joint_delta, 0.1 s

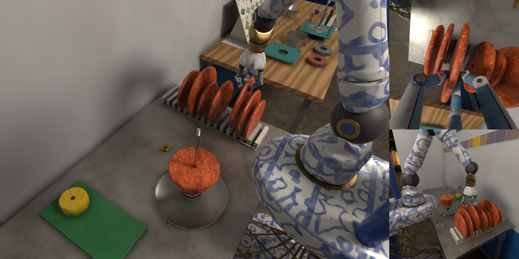R joints 16 23 -21 119 13 40 -35, 389 -219 229, 1 0 -100, 98 -19 1, 5, tips 0 -16 146, 8 4 146, -1 6 142. Torso joints 590. Base. Camera 173 558 767, 33 -62 -71, -85 -53 7

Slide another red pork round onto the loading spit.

R498509502489502503504512t500523487i472484476m517485484 B500500500
